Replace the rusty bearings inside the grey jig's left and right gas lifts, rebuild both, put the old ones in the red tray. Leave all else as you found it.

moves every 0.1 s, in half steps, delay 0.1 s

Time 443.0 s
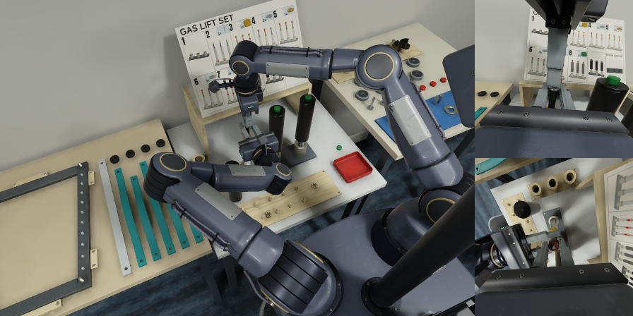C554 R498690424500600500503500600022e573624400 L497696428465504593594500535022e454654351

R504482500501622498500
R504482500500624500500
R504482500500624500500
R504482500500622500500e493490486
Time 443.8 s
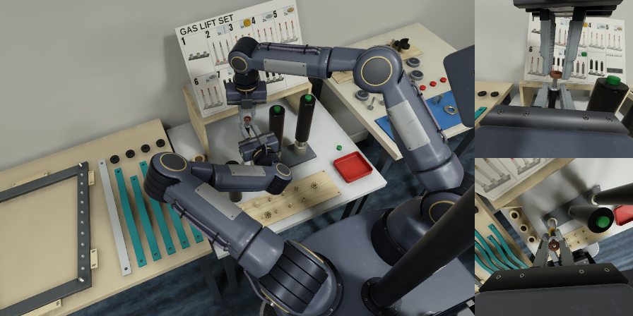C554 R499686424500600500598500479022e570618393 L497696428465504593593500535022e454654351

R501482498498556499500 L492502494
R501488498500528500500
hold
hold
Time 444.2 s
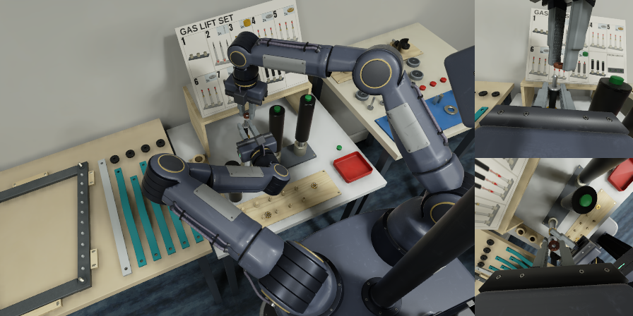C554 R499684424500600500589500454022e569617391 L495696428465505594594500535022e453653350

hold
R528496494500496500500 L501502498500500500540
R557496489500492500500 L501502498500500500540
R581500486500488500500 L503502497500500500540
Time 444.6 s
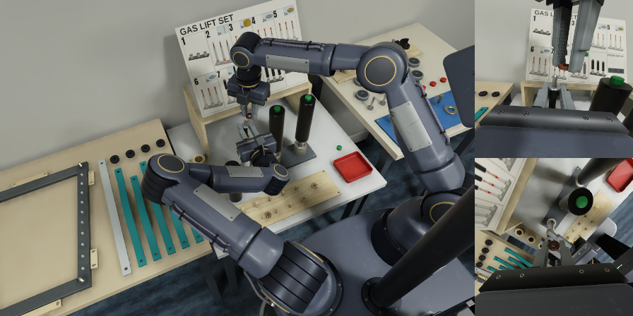C554 R504684423500600500590500457022e575613391 L495697428465505594594500535030e453653350

R596512483500484500500 L504498500500500500540
R601524485500482500500 L503498499500500500531
R602536488500480500500 L504498495
R597544490498478499500e570484507 L509498478
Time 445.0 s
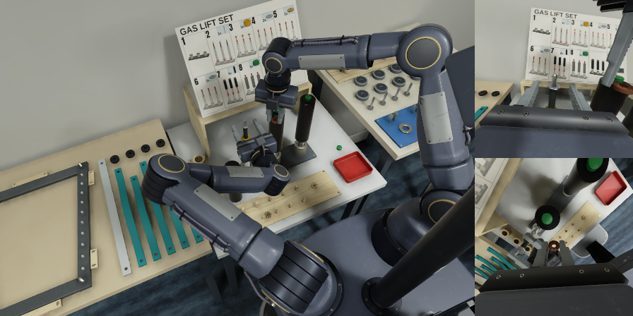C554 R525689421500600501595500469022e592604390 L495697427465505594594500535068e453654350

R592550492498476499500 L514498460
R589558493500474500500 L511502453498500499500
R587562495500474500500 L504506454496500498500
R585564498501472498500 L485518448488500497500
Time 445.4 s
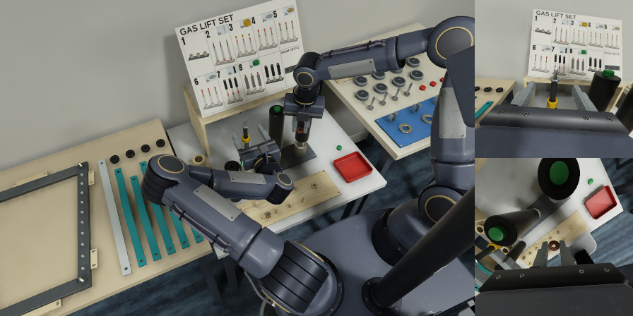C554 R543701419500600500599500487022e605602391 L497697419465506594594500535075e452654349

R584566500501472498500 L464530440481500494500e464486440
R581568499500472500500 L453536435476500490500
R578570500500474500500 L453538435474500489500
R579572502500474500500 L463530448480500492500
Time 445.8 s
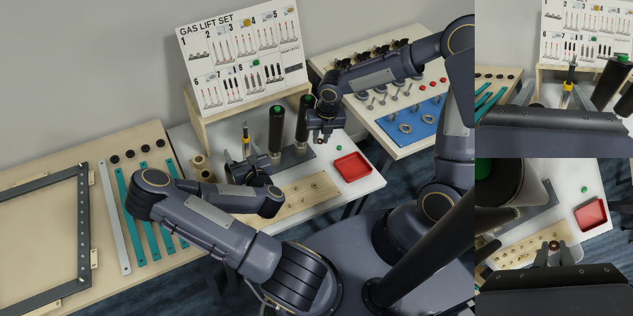C554 R560716420500600500600500508022e612604394 L488704406466524591594500535075e445648334

R578572504500474500500 L474522463487500495500
R576570503500476500500 L488510482
R578572504500476500500 L497502492
R578574504500478500500e527536535
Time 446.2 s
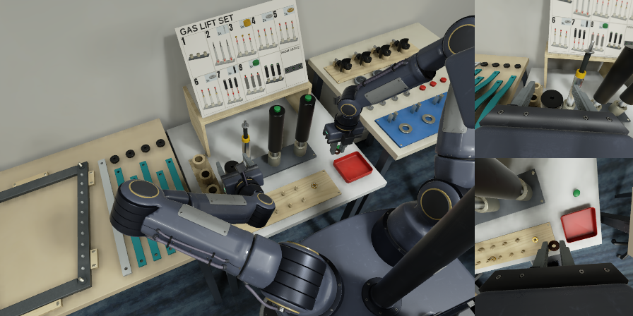C554 R577732421500600500597500526022e618610399 L485708401467530590594499535075e444645328

R576572505500482500500e525538534
R571566506503484499500e520538530
R565560505503486499500e517536527
R547548502500492500500e508530523
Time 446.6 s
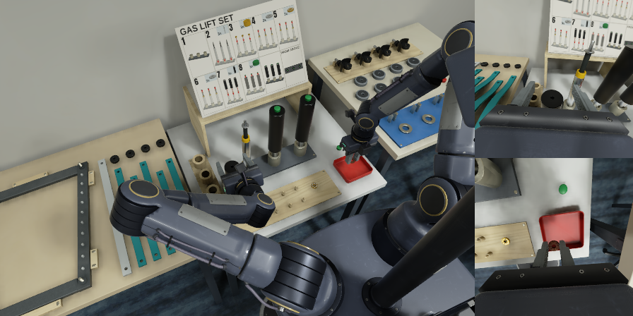C554 R592747422500600500592500538022e623618406 L485708401467530590594499535075e444645328

R525534502500496500500e499524517
R509518499
R503504499
hold
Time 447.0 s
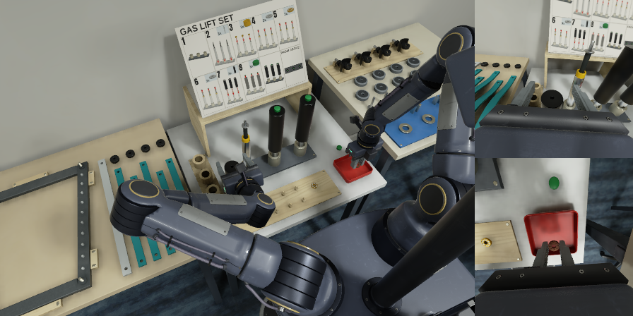C554 R595751422500600500592500540022e623621408 L485708401467530590594499535075e444645328

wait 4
R499498497
hold
hold
hold
R500516500 L498524504
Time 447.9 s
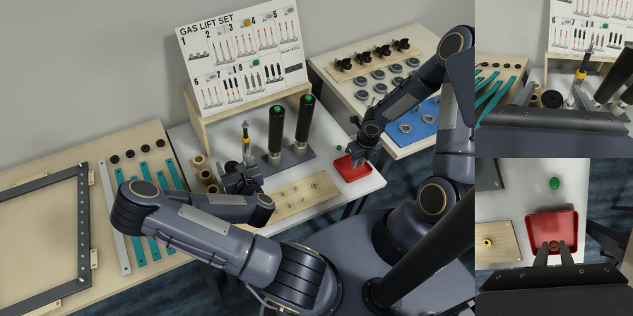C554 R595751422500600500592500540022e623620408 L485708401467529590594499535075e444645328

R500532500 L496550509e491556516
R497536501 L496574516e493580523
R500532500 L493584517e495582522
R501526498 L495574513
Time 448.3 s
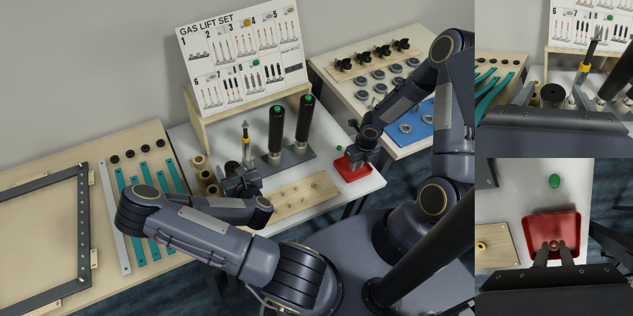C554 R595757423500600500592500540022e619626412 L484719404467529590594500535075e442660332

R502518496 L496554509
L500528504
hold
L501498498
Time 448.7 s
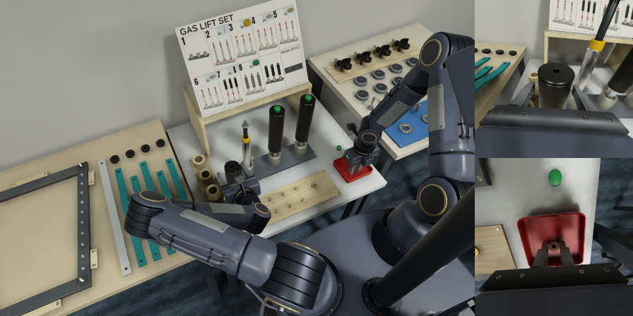C554 R595761422500600500592500540022e617627413 L483729406467529590594500535075e442666334

R500500500
hold
L501498498
hold
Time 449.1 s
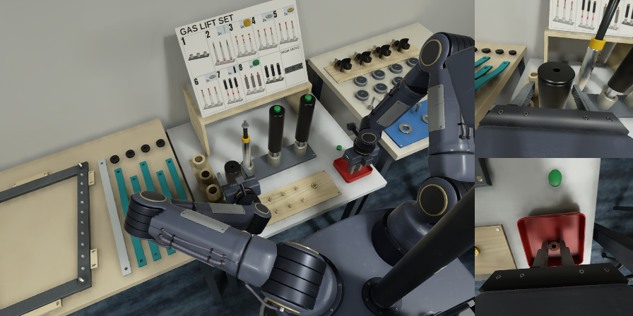C554 R595761423500600500592500540022e617627413 L483729405467529590594499535075e442666334

R503502499
hold
hold
R501502498500500500513 L501498498499500502460
L501498498499500502460
L501498498500500500460
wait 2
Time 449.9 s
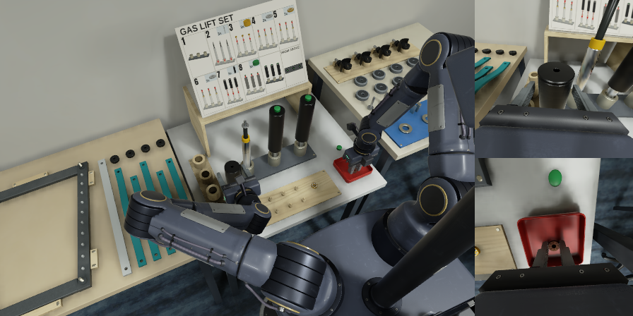C554 R595761422500600500592500540031e617628413 L483729405467530590594500535067e442666334

L503498499500500500460
L503500499500500500460
L503500499500500500490
R501486498 L501490498500500500490
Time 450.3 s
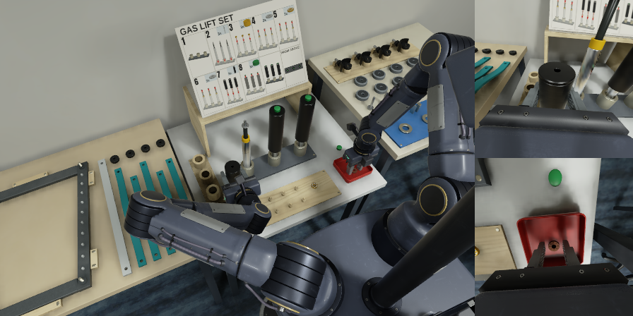C554 R595761422500600500592500540035e617628413 L483729405467530590594500535050e442666334

R501462498 L501474498500500500490
R492452494500504500500 L501452498
R476460486500508500500 L503436499e501446487
R451476471500516500500 L498432499e503444482
